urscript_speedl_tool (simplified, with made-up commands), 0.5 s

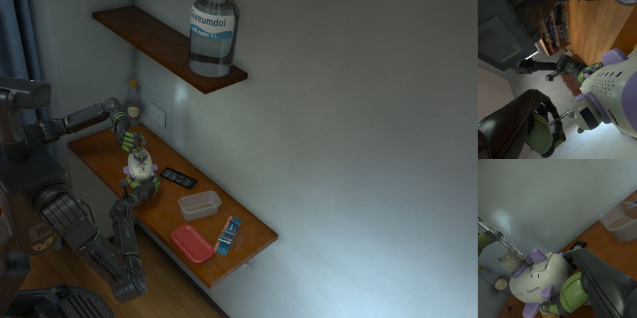R -222 1190 1301, -30 20 93, 95 1 31, 73, tips 16 3 125, 21 92 126, 4 90 125, -12 85 121, -28 104 102. L -215 1047 1306, 93 20 -31, 33 -8 94, 0, tips 19 -36 107, 19 -54 106, 6 -46 62, -10 -44 54, -23 -43 50. Base. Camera 1271, 9 62 78, 99 -14 0

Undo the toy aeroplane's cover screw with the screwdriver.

right: speedl(in_tool([0.000, 0.000, 0.000, 0.00, 0.00, 0.00]), a=5)
right: rq_move(100)
right: set_thumb([0.000, 0.000, 0.000])
right: set_index([0.000, 0.000, 0.000])
right: set_middle([0.000, 0.000, 0.000])
right: set_ring([0.000, 0.000, 0.000])
right: set_little([0.000, 0.000, 0.000])
left: speedl(in_tool([0.010, 0.000, 0.004, 0.00, 0.00, -0.02]), a=5)
left: rq_move(254)
left: set_thumb([0.001, -0.003, -0.002])
left: set_index([0.000, 0.000, 0.000])
left: set_middle([0.000, 0.000, 0.000])
left: set_ring([0.001, 0.001, 0.002])
left: set_little([0.000, 0.000, 0.000])
set_base([0.000, 0.000, 0.000])
